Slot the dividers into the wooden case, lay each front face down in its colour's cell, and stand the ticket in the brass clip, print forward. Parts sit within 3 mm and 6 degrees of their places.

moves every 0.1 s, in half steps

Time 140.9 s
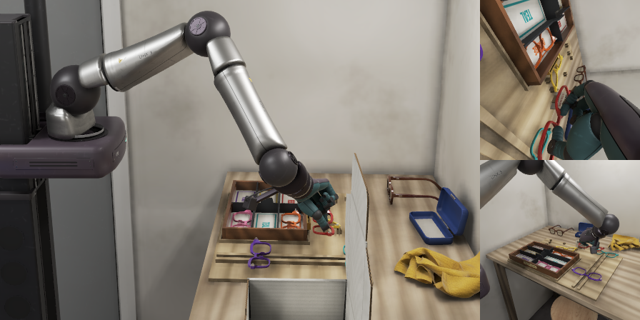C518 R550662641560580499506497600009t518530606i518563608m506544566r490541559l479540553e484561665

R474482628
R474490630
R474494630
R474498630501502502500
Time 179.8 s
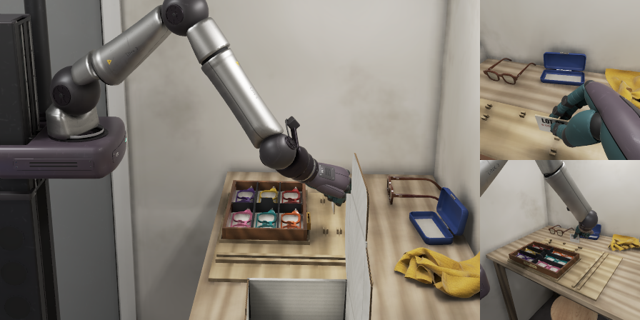C518 R554654662512579561599494489000t515540624i524552625m506553625r490541558l479541553e472547654

R424508518r499501499l500501498
R442514514
R459518511
R475518506r500501499
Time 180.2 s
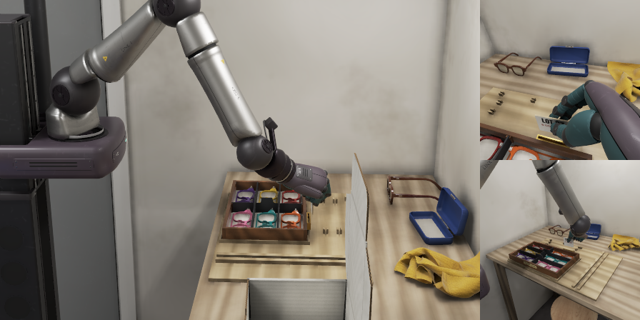C518 R543656665511579561599494489000t515540624i524552625m506553625r490542557l478542551e469544653

hold
hold
hold
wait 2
R498500501499502503500
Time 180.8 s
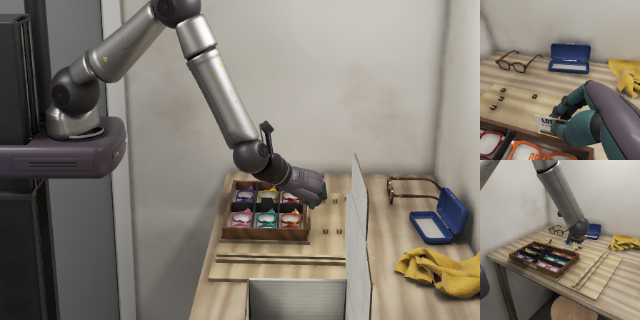C518 R542658665511578561599494490000t515540624i524552625m506553625r490543556l478542551e469544652

R499502503497504503500
R499502503494504502500
R499502503492504502500
R500502500494504502500
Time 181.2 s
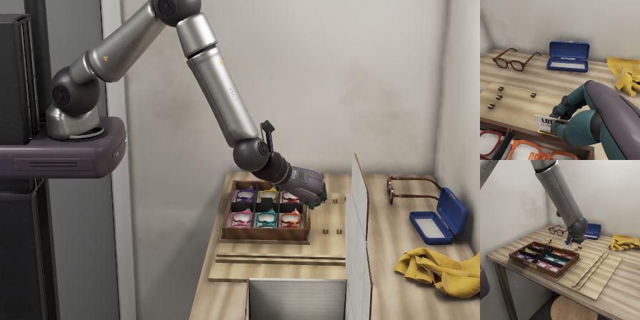C518 R542658666511580559599495488000t515540624i524552625m506553625r490543556l478542551e469544654

R501504502
R500504500498502501500
R498502501
R498500501
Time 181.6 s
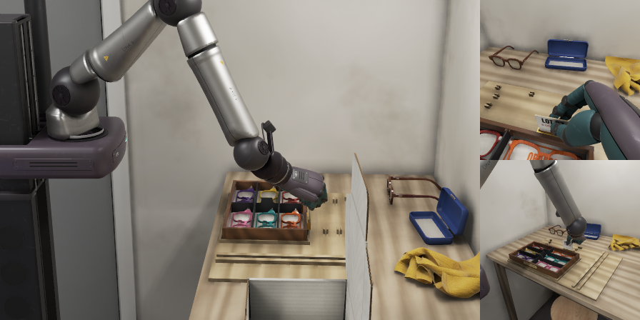C518 R542659666511581557599496486000t515540624i524552625m506553625r490543556l478542551e469543654

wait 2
R498500501
R498504501
R498506501
R499506503
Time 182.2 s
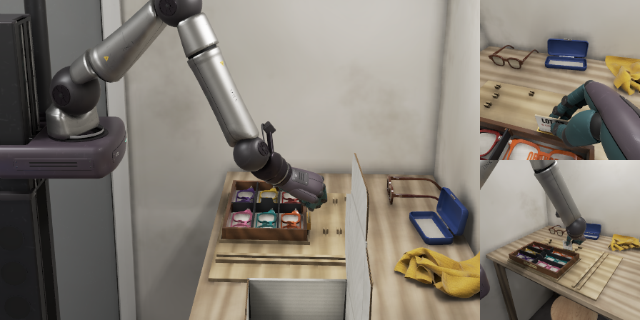C518 R542660666511581557599496486000t515540624i524552625m506553625r490543556l478542551e470544654

R499504503
R499504504
R499504504
R499506503504500499500
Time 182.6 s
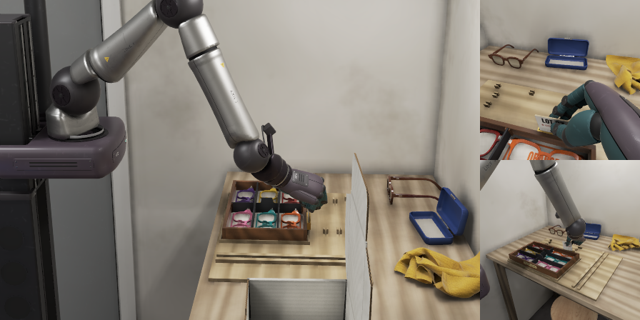C518 R542661666511581557599496486000t515540624i524552625m506553625r490543556l478542551e470545654

R497506499506500498500
R496508495508500499500
R496512495508500499500
R496514495508500499500
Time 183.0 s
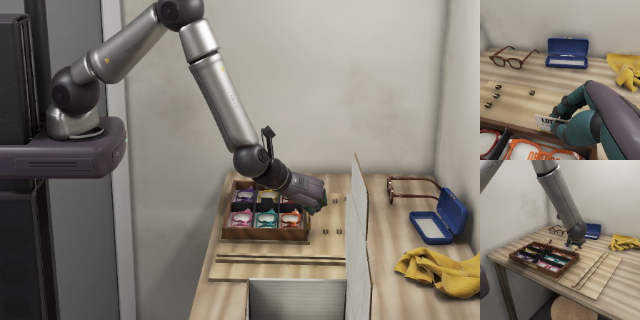C518 R542662666512579560599496486000t515540624i524552625m506553625r490543556l478542551e471547652

R497514497
R497512499
R498510501
hold
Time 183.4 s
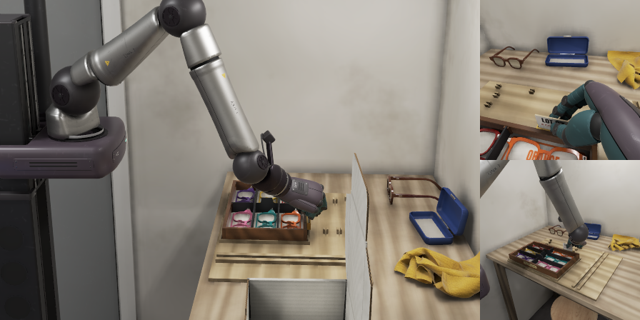C518 R542664665512577562599496486000t515540624i524552625m506553625r490543556l478542551e472549651

R498504501
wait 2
R498500501t501509497i498495498m500496498
R498498501t500501500i500499500m500499500
Rt500498500i500502500m500502500
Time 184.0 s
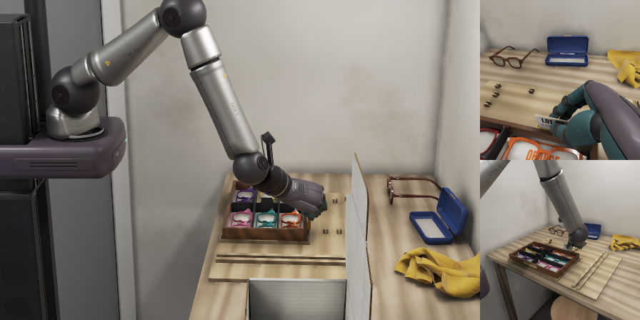C518 R542664665512577562599496486000t515539625i524553626m506553625r490543556l478542551e472549651

R498494501t500499500i500501500m500501500
R496476501t500498500i500503500m500502500
R494454500t500496500i500504500m500504500
R484428495t500484500i500517500m500516500r500500503l500499504
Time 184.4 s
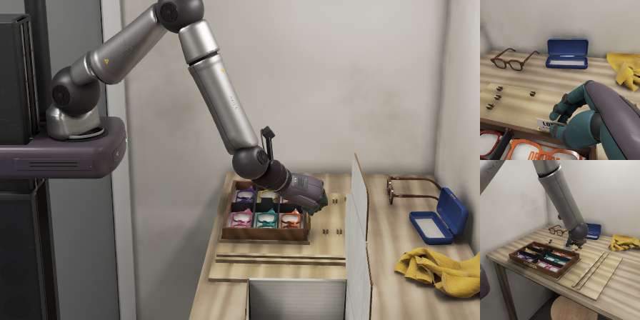C518 R541660665512578562599496486006t515536625i524556626m506557625r490543556l478542551e470547651

R470410491t500473500i501528500m500523500r500499504l500499503
R448408481i500525500r500498507l501498506
R427416475m500516500r500499504l500500503
R408438468r500501503l500500503
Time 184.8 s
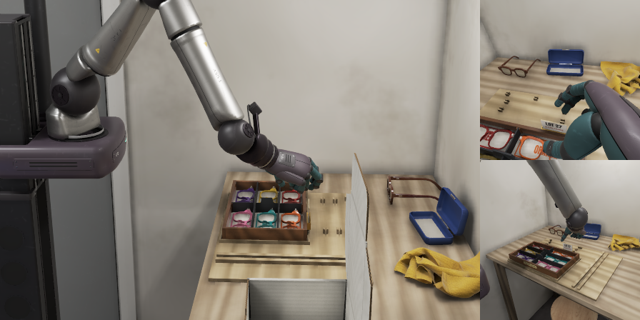C518 R533645662512578562599496486056t515511625i524583626m506581626r490541562l478540556e461535654

R401458464i499502500r500500502l500500502
R403478466t500499500r500500502
R413488469m500501500
R425494476r500500501l501500501
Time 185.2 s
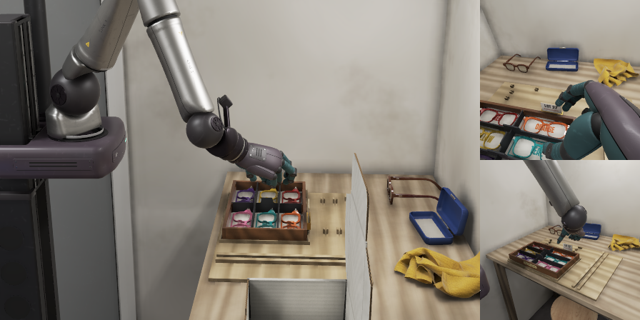C518 R517641657512578562599496486060t515509625i524584626m506584625r490541564l478540558e452528654

R439498480r500499501
R460500487
R479500494r500499501l500499501
hold
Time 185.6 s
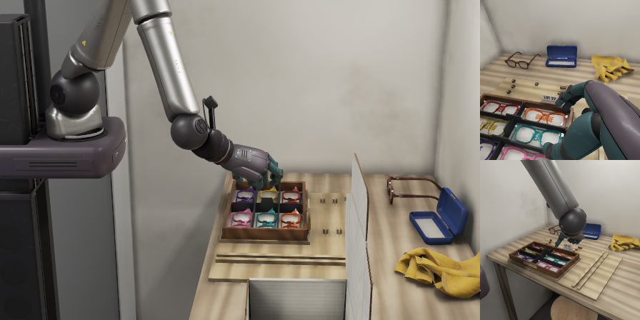C518 R511641655512578562599496486060t515509625i524584626m506584625r490540566l479539559e449527653

hold
hold
hold
hold
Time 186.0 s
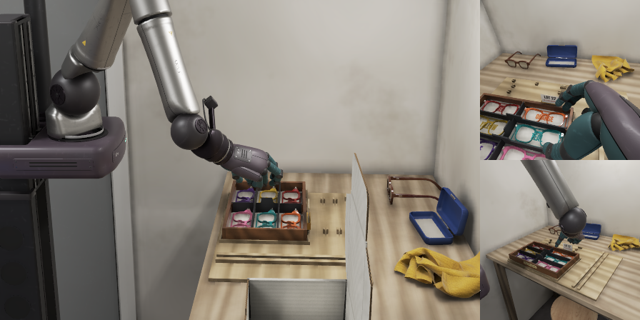C518 R511641655512578562599496486060t515509625i524584626m506584625r490540566l478539560e449527653

hold
hold
hold
hold
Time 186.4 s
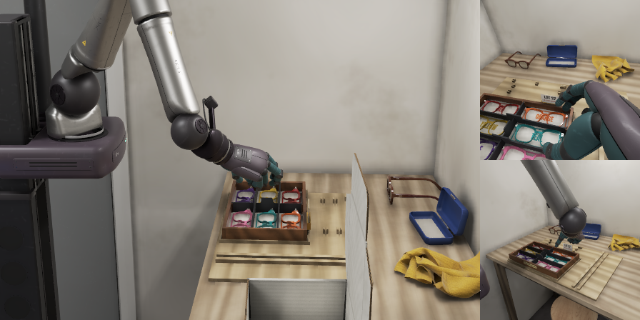C518 R510641655512578562599496486060t515509625i524584626m506584625r490540566l478539560e449527653

done
